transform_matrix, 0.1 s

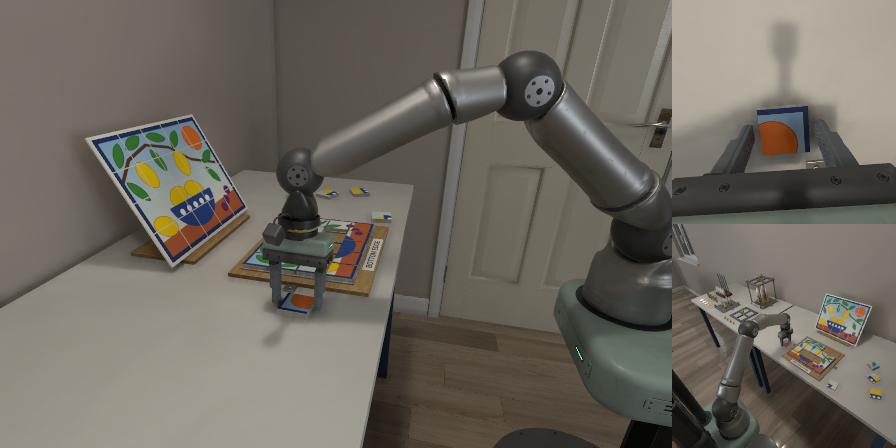R 641 212 20, 0 10 -99, 100 -4 0, 66. Base. Camera 445 789 415, 20 -90 -38, -97 -23 2
matrix: 0.038 0.999 0.005 0.641 0.994 -0.039 0.102 0.212 0.102 0.001 -0.995 0.020; gripper: 0.066
base: 0.000 0.000 0.000

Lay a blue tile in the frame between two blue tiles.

matrix: 0.039 0.999 0.006 0.641 0.994 -0.039 0.102 0.212 0.102 0.002 -0.995 0.020; gripper: 0.040
